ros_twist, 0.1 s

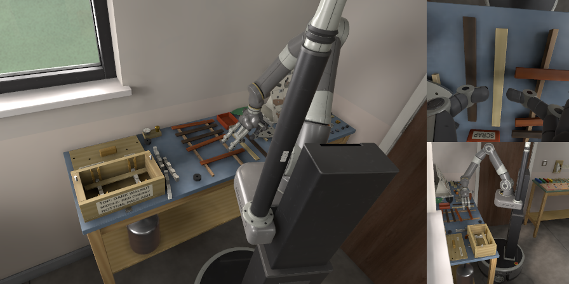R 493 27 42, 0 0 -100, -40 92 0, 28, tips 0 -27 158, 30 125 157, 0 24 160, -30 124 157. Base. Camera -500 416 866, 75 -17 -63, -13 -99 11

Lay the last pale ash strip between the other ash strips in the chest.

twist: {linear: {x: 0.081, y: 0.045, z: -0.059}, angular: {x: 0.00, y: 0.00, z: 0.00}}
gripper: {position: 0.028}
thumb: {thumb_x: 0.000, thumb_y: 0.000, thumb_z: 0.000}
index: {index_x: 0.000, index_y: 0.000, index_z: 0.000}
middle: {middle_x: 0.000, middle_y: 0.000, middle_z: 0.000}
ring: {ring_x: 0.000, ring_y: 0.000, ring_z: 0.000}
cmd_vel: {linear: {x: 0.000, y: 0.000}, angular: {z: 0.00}}
